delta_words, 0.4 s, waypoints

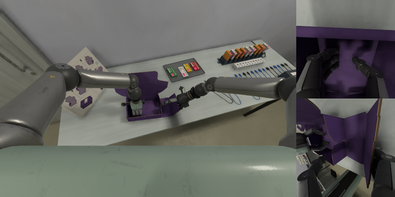R 150 723 355, -66 74 -8, 74 67 9, 109, tips 0 -64 145, 23 63 147, 0 63 147, -23 63 147. L -77 779 350, 0 100 -1, -9 1 100, 33, tips 0 26 145, 23 -24 147, 0 -25 147, -23 -24 147. Base. Head 0 60. Camera 800, 0 87 50, 100 0 0

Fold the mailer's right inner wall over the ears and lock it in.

R left 30 up 53 near 2 tipleft 2 close 1t500500500i500500500m500500500r500500500 L down 8 tipnear 1 open 8t500507503i500500500m500500500r500500499 B500500500 E501499
